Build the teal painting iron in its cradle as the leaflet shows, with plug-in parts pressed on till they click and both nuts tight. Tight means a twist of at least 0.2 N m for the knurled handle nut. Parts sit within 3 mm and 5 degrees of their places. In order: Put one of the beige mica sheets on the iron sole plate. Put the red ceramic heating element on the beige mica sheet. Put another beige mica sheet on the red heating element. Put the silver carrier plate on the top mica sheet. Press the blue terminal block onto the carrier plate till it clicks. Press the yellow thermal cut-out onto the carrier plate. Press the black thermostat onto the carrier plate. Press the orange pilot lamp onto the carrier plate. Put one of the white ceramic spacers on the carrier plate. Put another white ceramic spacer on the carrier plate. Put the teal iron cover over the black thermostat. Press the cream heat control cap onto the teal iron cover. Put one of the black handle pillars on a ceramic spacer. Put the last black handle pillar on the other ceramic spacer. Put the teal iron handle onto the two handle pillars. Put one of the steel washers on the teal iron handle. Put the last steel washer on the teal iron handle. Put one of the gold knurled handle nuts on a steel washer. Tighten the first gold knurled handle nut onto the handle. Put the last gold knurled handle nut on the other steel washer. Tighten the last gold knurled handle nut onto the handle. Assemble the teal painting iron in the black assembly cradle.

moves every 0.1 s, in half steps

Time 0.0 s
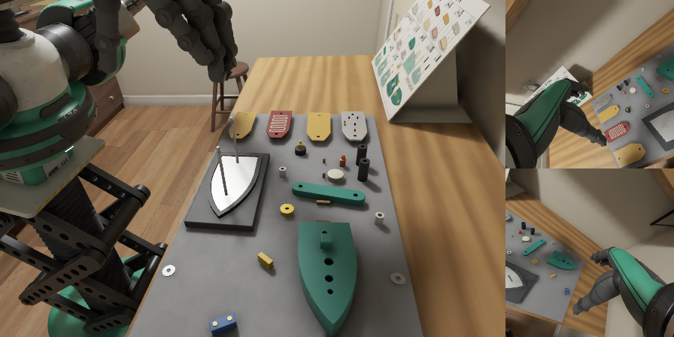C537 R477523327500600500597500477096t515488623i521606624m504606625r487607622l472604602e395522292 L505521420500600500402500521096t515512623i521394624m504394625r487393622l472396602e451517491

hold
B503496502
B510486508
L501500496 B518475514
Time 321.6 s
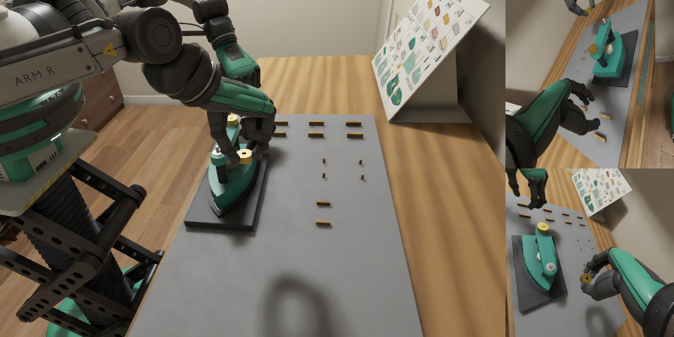C537 R487568357501600501580499560016t515530624i523563625m506560625r490542556l478542551e408522282 L482585431500600500445501584037t515479625i524427625m507427625r490460566l478461560e420531519

R438482575500464502500e508488508
R446492567500468502500e510492508
R457504554500474502500
R475512531502482501500
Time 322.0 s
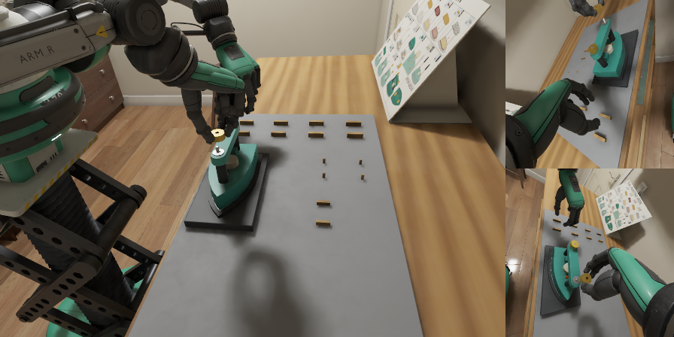C537 R477567370500600500565500576016t515530624i523563625m506560625r490542556l478542551e410520283 L482585431500600500445501584037t515479625i524427625m507427625r490460566l478461560e420531519

R488522511
R496516501500498500500
hold
R500500502500500500500
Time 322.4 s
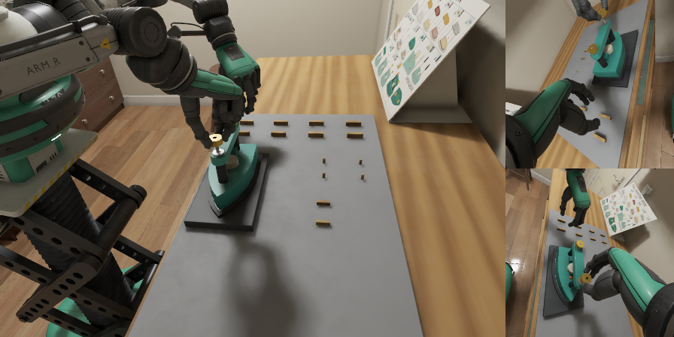C537 R476570370500600501564500577016t515530624i523563625m506560625r490542556l478542551e411521283 L482585431500600500445501584037t515479625i524427625m507427625r490460566l478461560e420531519

hold
R500498500
hold
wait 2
R501504498501502498500
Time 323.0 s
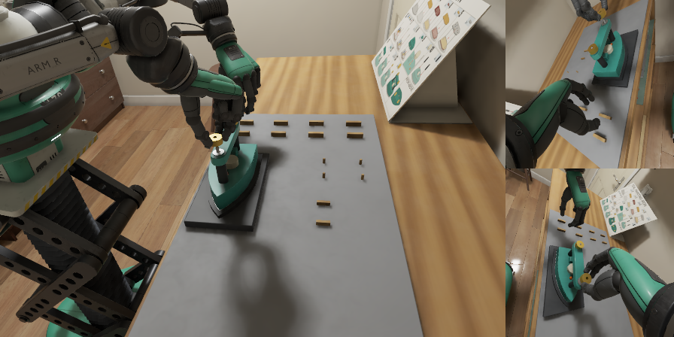C537 R477569370500600501564499577016t515530624i523563625m506560625r490542556l478542551e411521283 L482585431500600500445501584037t515479625i524427625m507427625r490460566l478461560e420531519

R501506496503502495500
R501508496
R500508498502500500500
R500508500
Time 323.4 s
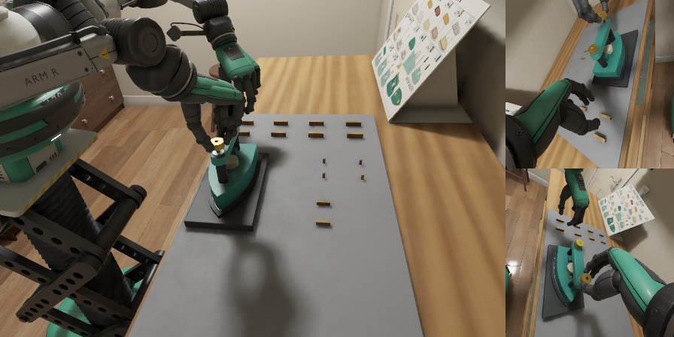C537 R477571370502600503564497577016t515530624i523563625m506560625r490542556l478542551e410522282 L482585431500600500445501584037t515479625i524427625m507427625r490460566l478461560e420531519

R500506502
R500504500
hold
hold
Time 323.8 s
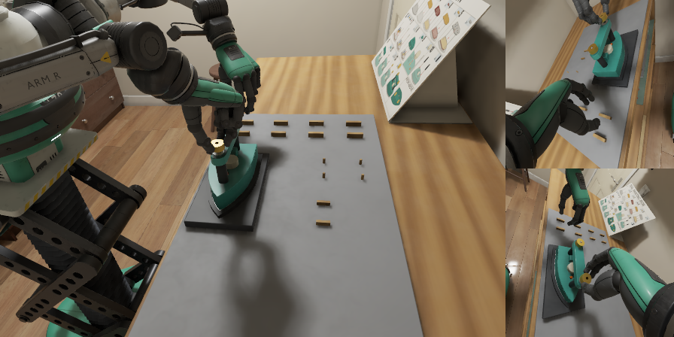C537 R477572370502600503564497577016t516530624i523563625m506560625r490542556l478542551e410523282 L482585431500600500445501584037t515479625i524427625m507427625r490460566l478461560e420531519

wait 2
Rt500514496i499492497r500501500 Lt500501500i500499501
Lt500507501i499492502m499509495
Lt500518501i496480501m498519481
Lt500527500i495476500m499527463
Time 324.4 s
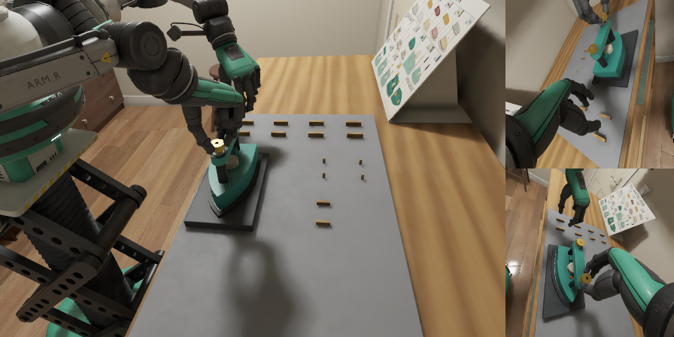C537 R477572370501600503564497577016t515530624i524562625m506560625r490543556l478542551e410523282 L482585431500600500445501584043t515486626i523418627m505437619r490460566l478461560e420531519

Lt500526498i494476497m501519457
Lt500517497i494486497m501510473
Lm501501487
Li498498499m500500495
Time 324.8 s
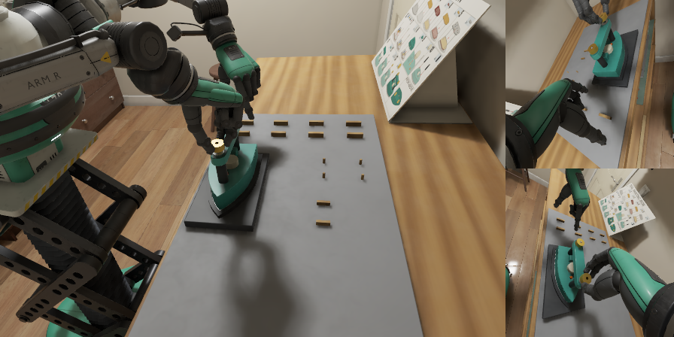C537 R477572370502600503564497577016t515530624i524562625m506560625r490543556l478542551e410523282 L482585431500600500445501584070t515512623i515395624m506457578r490460566l478461560e420531519

hold
hold
R500504502499500502500 L500492500497496503500t500498501i500508502
R500506502495506505500 L502484500494490510500t500493502i500513502
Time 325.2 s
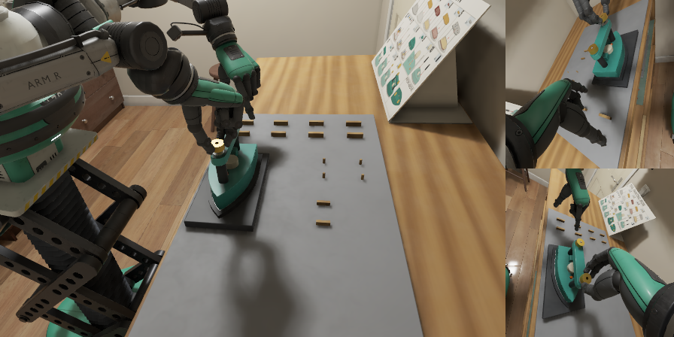C537 R477572370501600502564498577016t515530624i524562625m506560625r490543556l478542551e410523283 L482585431500600499444501583071t515512623i515396624m506456575r490460566l478461560e420531519

R500506502495538505500 L503474497491486514500t500489501i500516501
R500502500498574500500 L504470493488482517500t500488501i500512500
R498500499500594498500e511460522 L503468487484478518500t500490500i500511500
R500500498500602500500 L504468485480476521500t500492500i500512500
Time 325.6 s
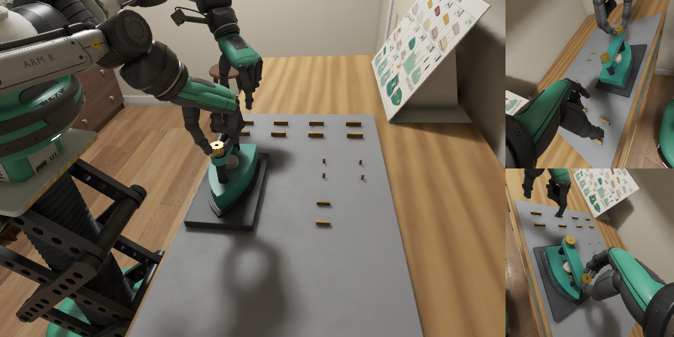C537 R477573370500600501590500543016t514530624i524562625m506560625r490543556l478542551e412518285 L482579429489599489434501575048t515499625i515414625m506456575r490460566l478461560e420530519

R500500500500604500500e543456551 L505472480480476521500t500491500i500506500
R500500500498606500500 L505476476480476519500t500491500i500505500
R500500500498606500500t503514496e558460578 L504478472478476518500t500491500i500503500
R498500500498606500500 L503482470478476518500t500501500i500502500
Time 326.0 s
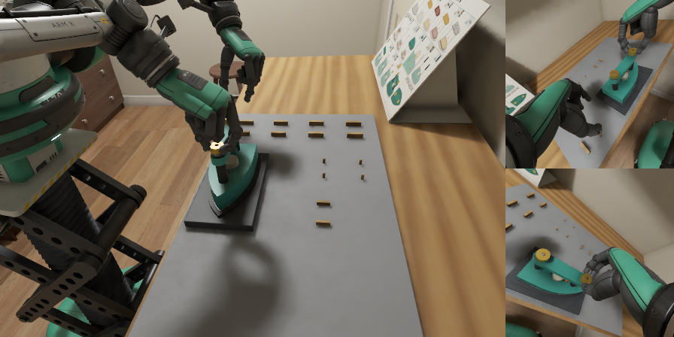C537 R477573370500600501595501470016t514530624i524562625m506560625r490543556l478542551e422509298 L483573424478593472422501563034t515488625i515422626m506456574r490460566l478461560e421529518

R498500500498604500500 L503486468478476518500t501492499i501513498m500500498r500500499l501500499
R498500500499604502500e546482590 L502490467475476516500t500499500i500501500m501500500r499500500l501500500
R499500502499604502500e528456598 L500494465475476514500t500496499i500498500m500500501r499500500
R499498502499606502500e513444604 L498496466474476512500t500499500m500500501r500500501
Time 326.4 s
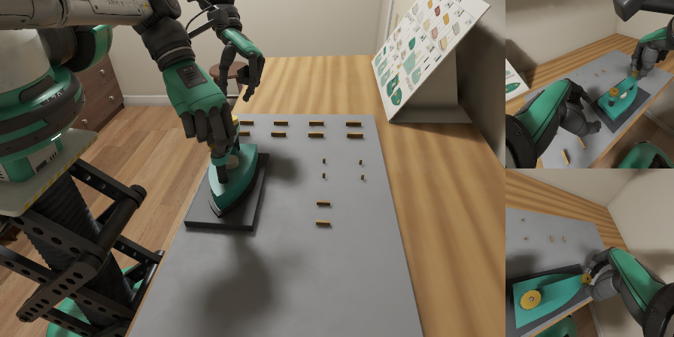C537 R477573370500600500550500413016t515530624i524562625m506560625r490543556l478542551e431504316 L483571416474584452412500548028t515485625i515426625m507456574r490460566l479461560e422529518

R499498502500606502500e513470587 L498500466474476510500t500498500
R499498502500604502500 L498504466474476510500
R499498502500594502500e515504552 L499506469476478510500
R500498502500582502500e508500543 L498506474479482507500
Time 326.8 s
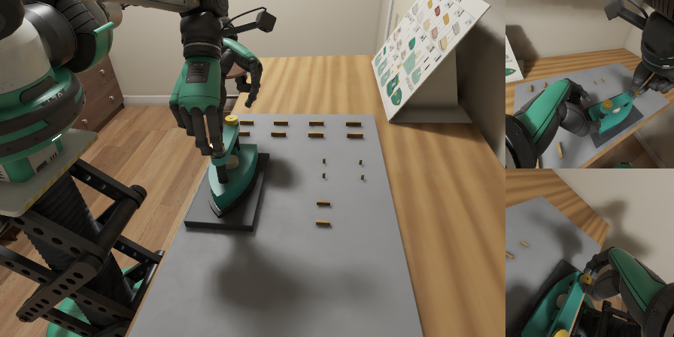C537 R476573370500600500479500402016t515530624i524562625m506560625r490543556l478542551e434501331 L483571408477572434405500533028t515483624i515423625m506456574r490460566l479461560e423531518

R499498504500570500500e497482548 L494506477481484505500
R499498504502546500500e491476541 L492512477481482505500
L492514477481482505500
L491518473484488504500
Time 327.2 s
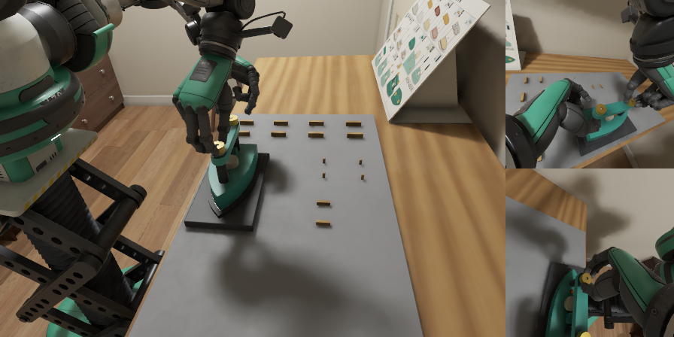C537 R476573370500600500447500415016t515530624i524563625m506560625r490543556l478542551e433497338 L483573403484561422402501521028t515483625i515423625m506456574r490460566l479461560e424532517

L493520471490494502500
R500498502500500502500 L495518472
L495516479
L497508488
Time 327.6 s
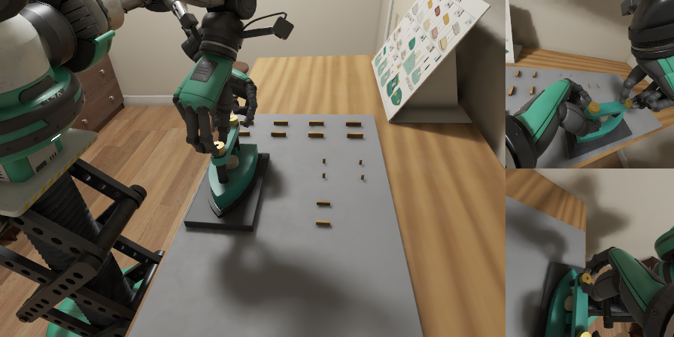C537 R476573370499600500447499415016t515530624i524563625m506560625r490543556l478542551e433498338 L482577397486558420402501518028t515483625i515423625m506456574r490460566l479461560e428533515

L499502496
hold
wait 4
Rt502508498i499495499m500496499 L500500502t500495500i500505500
Rt500501500i500499500m500499500 L503500503500498502500t500489500i500510500
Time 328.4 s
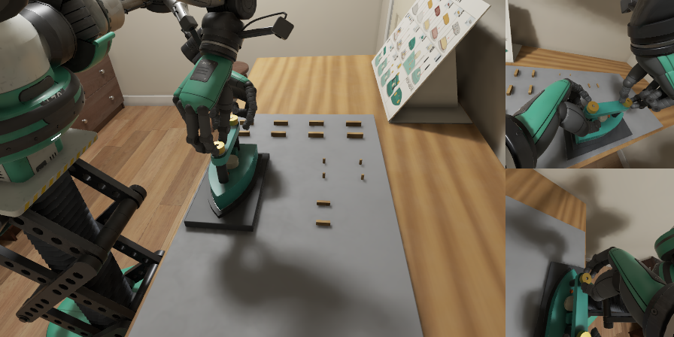C537 R476573370499600500447499415016t515530624i524563625m506560625r490543556l478542551e433498338 L482577397486558420402501518027t515482625i515424625m506456574r490460566l479461560e429534515

Rt500499500i500501500m500501500 L503500503t500488500i500512500
Rt500498500i500501500m500501500 Lt500496499i500503499r500500499
R500500500500500498500t500498499i500502499m500502499 Lt501486496i502513496m500500498r500500498l500500498
R500500500499492496500t500497500i500502500m500502500 Lt502474491i503524491m500500497r500500497l500500497
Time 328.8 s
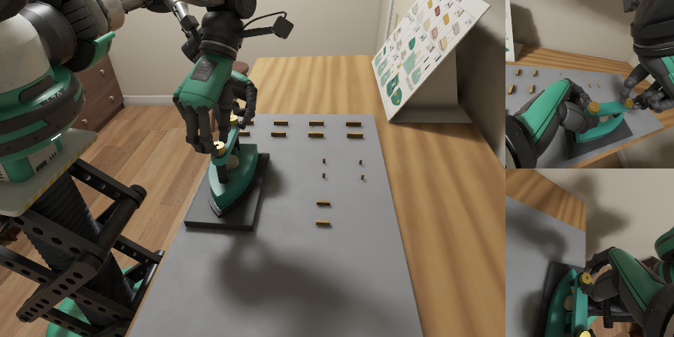C537 R476573370500600500447500415020t515528624i524565625m506563626r490543556l478542551e433498338 L482577397486558420401500517013t515473624i516433624m506456574r490460566l479461560e429534515

R500498498500454498500t500494500i500507500m500509499r500499502l500499501e487480497 Lt503467487i505531487m500500497r500500497
R500498498498414500500t500495500i500506500m500510499r500498506l501498505 Lm500500497r500500497l501500497
R498498499498392500500t500497500i500503500m500508499r500499505l501497505 Lt504467486i506530487m500500497r500500497
R498498499498386500500m500502500r500499503l501498505 Lm500500497r500500497l501499498
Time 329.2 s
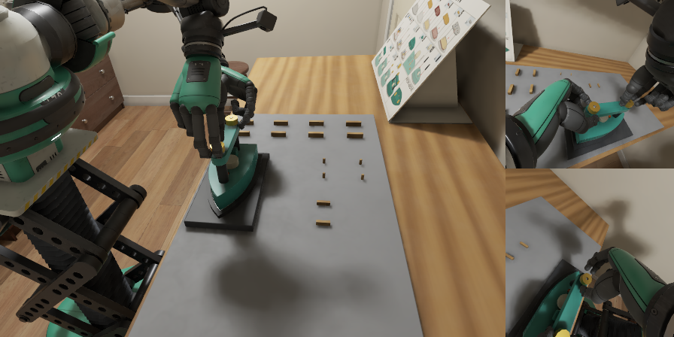C537 R477573370500600499496499400034t515523624i524571625m506572624r490541561l479540555e429493335 L482577397486558420401500517011t515472624i515435624m506456570r490460562l479461556e429534515

R498496499500386500500m500499501r500500502l500500503e471488425 Lt503468487i505529488m500500497r500500497l500499498
R500498498500386500500r500500502l500500503 Lt503470488i505528489m500500497l500500498
R500500498500386500500r500500502 Lt503472490i505526490m500500497r500499497l500500498
R500500498500386500500r500500502e455504406 L500500500t502473490m500500497l500499498
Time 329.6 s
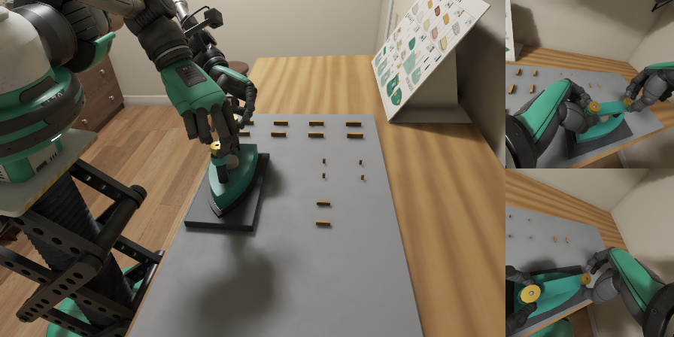C537 R476573370500600500571500430033t515523624i524571625m506571625r490541563l478539558e423491318 L482578397486558420401500517011t516471624i519435625m506456566r490460559l479460553e429534515

R498500499500388500500r500500502l501500501 Lt501474490i500525490m500500497l500499498
R499500496500388500500r500500502e447530400 Lt503469487i494525488m500499498r499499499
R499502496500388500500 Lt504468486i495527487r499499499l500499499
R501500498500392500500r500499501e455552416 Lt509472489i501525490m500499499
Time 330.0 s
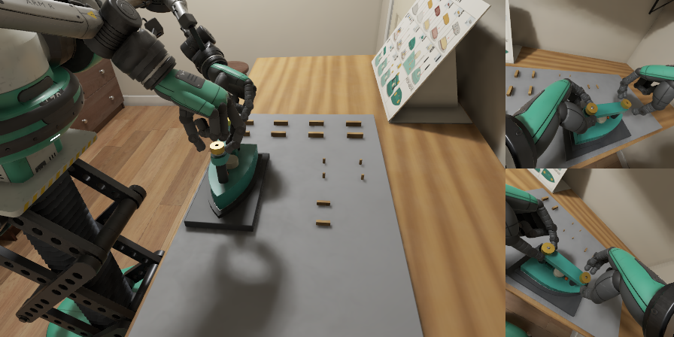C537 R476573370501600499600499504033t515523624i524571625m506571625r490541565l479539559e412497298 L482576396487557419402501517009t510471623i517438624m506455563r490458557l478459551e429534515

R504500499500400502500 Lt511476492i502518494r500499499l500499499
R506500501502410501500 Lt510478492i501516494r500499499
R506500501502416501500e496566460 Lt509480494i500514495
R504500499502416501500e513586468 Lt509482495i500512496
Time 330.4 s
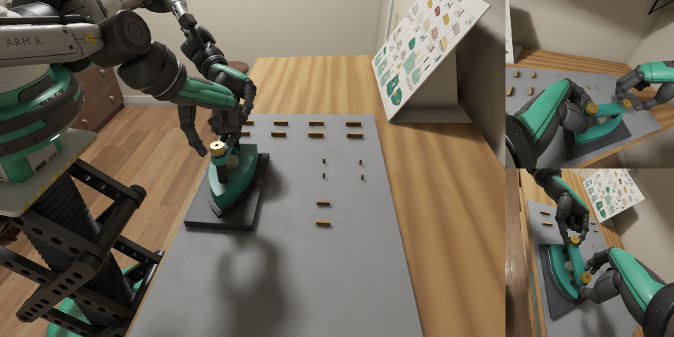C537 R476572370501600499576500565033t515523624i524571625m506571625r490540566l479539559e408508287 L482576396487557419402502517009t512471624i517438624m506455563r490458556l478458551e429534515

R504500499500412502500e528600479 Lr500499500
R504500499501406504500e541598498 Lt510482494i500511496
R504502499501396504500 Lt507482494
R504500501501388504500 Lt503483494i501514495
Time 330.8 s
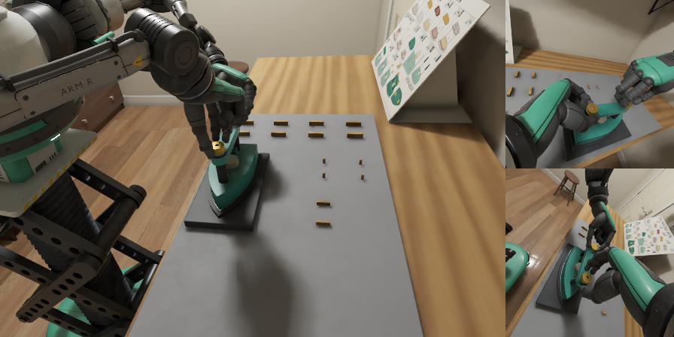C537 R476572369501600499518501598033t515523624i524571625m506571625r490540566l479539559e416526286 L482576396487557419402502517008t518469624i517438624m506455563r490457556l478458551e429533515

R503500503500384502500e573524563 Lt503480493i501516495
R503500505499384502500 Lt503479492i501518494
R503500505499384502500e573504587 Lt503478492i501518493
R501502504499384504500e563492592 Lt503479492
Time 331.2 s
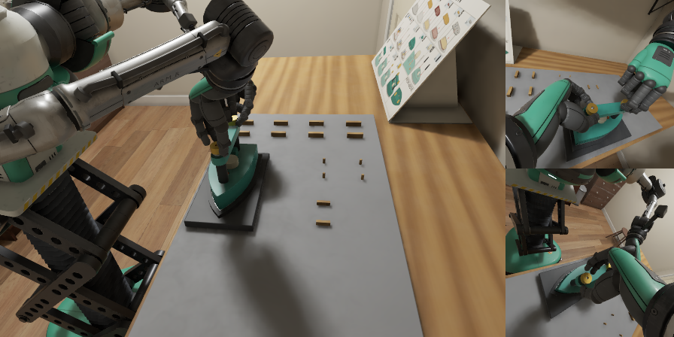C537 R477573369502600500449501586033t515523624i524571625m506571625r490540566l479539559e430530300 L482576396487557419402502517008t518469624i517438624m506455563r490457556l478458551e429533515

R501500504497386503500 Lt503480493i502516494
R501500504496386501500e547486593 Lt503481493i501515495
R501502504496386501500e531462585
R501500504496386501500e516426583
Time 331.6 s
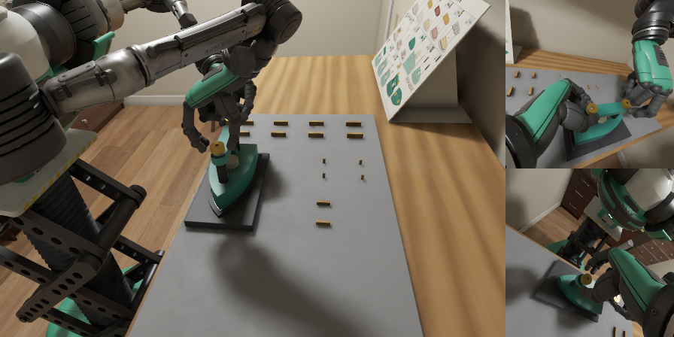C537 R477573370502600501401501511033t515523624i524571625m506571625r490540566l479539559e439526318 L482576396487557419402502518008t518469624i517438624m506455563r490457556l478458551e429534515

R501500504496386501500e504412577 Li501514495
R500500502494414501500e495434555
R500500500497458503500 Lt502482494
hold
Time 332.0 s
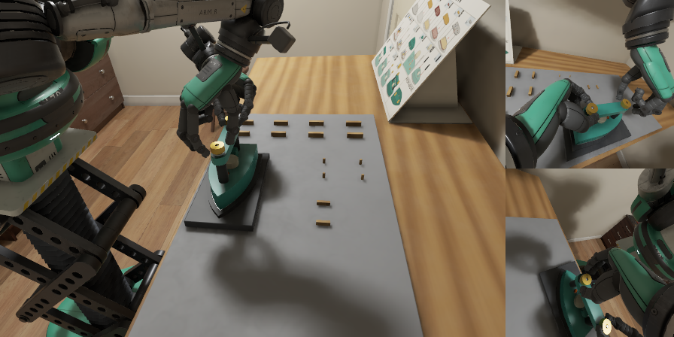C537 R476573370500600500412500453033t515523624i524571625m506571625r490540566l479539559e439514328 L482576397487557419402502518008t518469624i517438624m506455563r490457556l478458551e429533515

R504498501498500500500
R502500501
hold
Lt502481493i501515495
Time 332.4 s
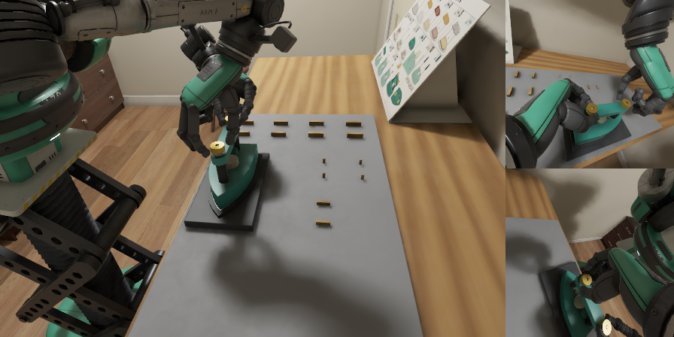C537 R477573370500600499412500453033t515523624i524571625m506571625r490540566l479539559e440514329 L482576396487557419402502517008t517469624i517438624m506455563r490457556l478458551e429533515

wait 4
R503500503
hold
hold
hold
R503500503t500503500i499498500m500496500
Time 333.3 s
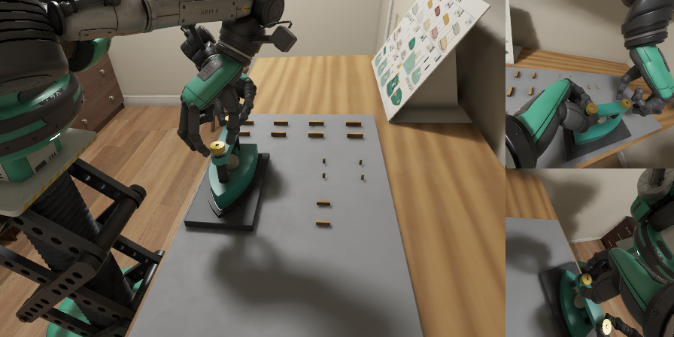C537 R477573370500600499412500453033t515523624i524571625m506571625r490540566l479539559e440514329 L482576397487557419402502517008t517469624i517438624m506455563r490457556l478458551e429533515

Rt500505500i499496500m500495500
R503502503i500496500m500495500
R502502501500500498500t500504500i500496500m500495500
Rt500504500i500496500m500495500
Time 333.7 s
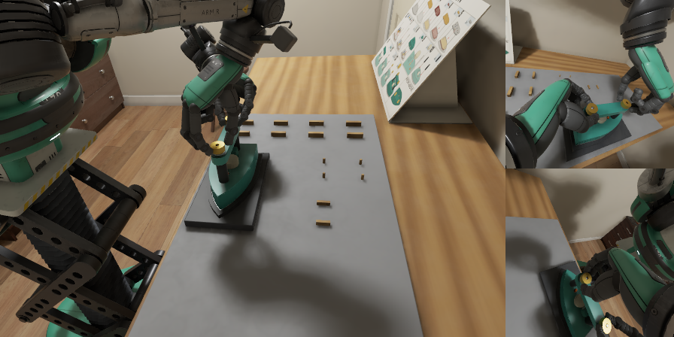C537 R477573371501600499412500453023t515528624i524566625m506565625r490540566l479539559e440514329 L482576397487557419402502517008t517469624i517438624m506455563r490457556l478458551e428533515

R502498501500508500500t500504500i500496500m500495500
R502500501500544500500t500501500i500496500m500499500e498504490
R502500500500586500500i500501500m500498499e495506470
R503500497502610500500t501506498i499498499m500496498r500500499l500500499e485502448
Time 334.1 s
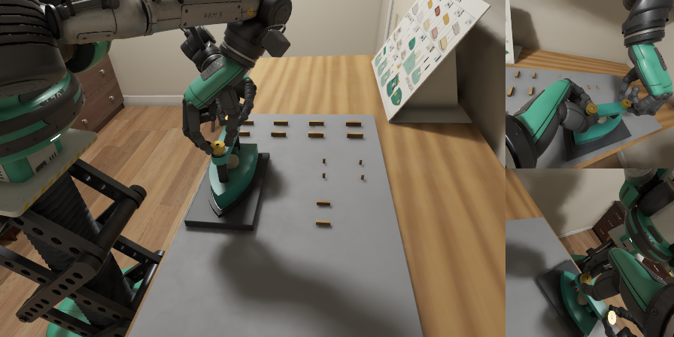C537 R477573371501600498402501482019t515529625i524564625m506563626r490540566l479539559e439515327 L482576397487557419402502517008t517469623i517438624m506455563r490457556l478458551e428534515

R503500497502614500500t501512496i499496498m500494497r500500497l500500497
R501500498502614500500t502514496i499493498m500493497
R500500498502614500500r500500497e459524401
R500500498503614497500r500500497l501501498 Lt501482494
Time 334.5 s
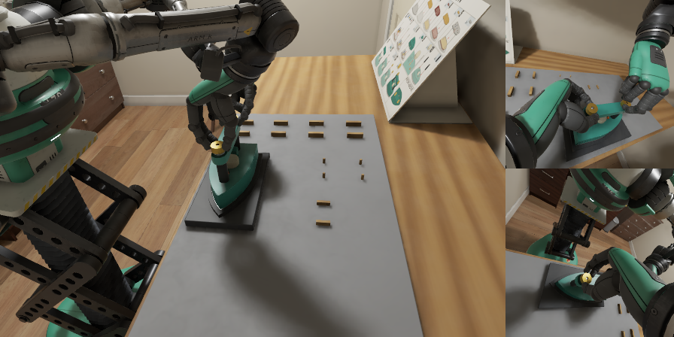C537 R477573371501600498420502559017t514531624i524563625m506562625r490540563l479539557e434516311 L482576397487557419402502517008t517469623i517438624m506455563r490457556l478458551e428534515

R500500498503616497500l501501498
R500498498504616499500r500500497l501501498e426478417
R500500498502614500500r500501497l500500498
R500500498501614498500e424452451
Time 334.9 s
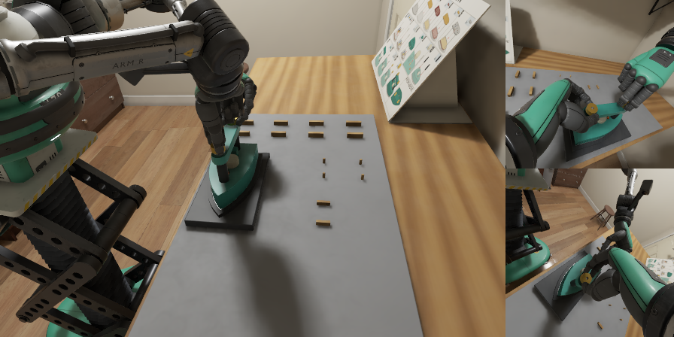C537 R477573370500600498489502599016t514531624i524564625m506562625r490540559l479540554e420514294 L482576397487557419402502517008t517469624i516438624m506455563r490457556l478458551e428533515

R500502498501612498500r500501497l500500498
R500502498501602498500e438418501
R500502500501592498500
R500502502499584496500t503512497i499493498r499501499l500501499e456378574
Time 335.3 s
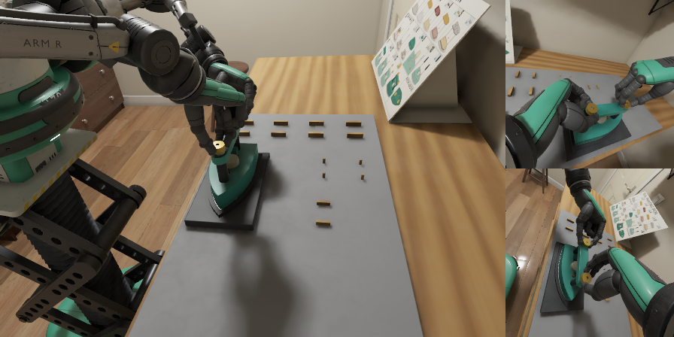C537 R477573370500600499559501581016t515531624i524564625m506562625r490541557l479540552e408498293 L482576397487557419402502517008t517469624i516438624m506455563r490457556l478458551e428534515

R500502500500572498500
R500502498500562498500e469404600
R500502498500558498500r500502499l500501499e479434583
R500502498498564499500e491460564
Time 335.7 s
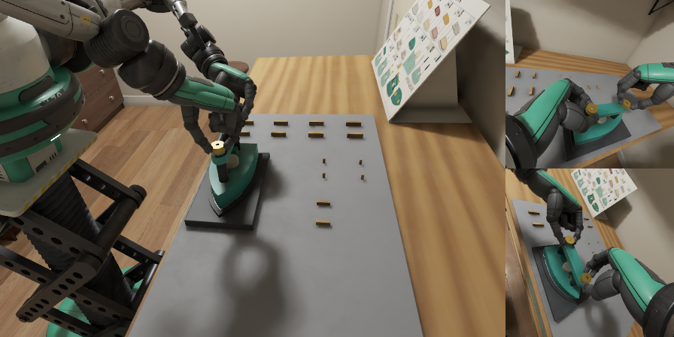C537 R476573371501600500589499545016t515531624i524564625m506562625r490542556l478542551e402479311 L482576397487557419402502517008t517469624i516438624m506455563r490457556l478458551e428534515

R502502500500572498500e508484541
R502502500500580498500e524502523
R502502500500590500500e545518516
R502502501500602500500e568534518
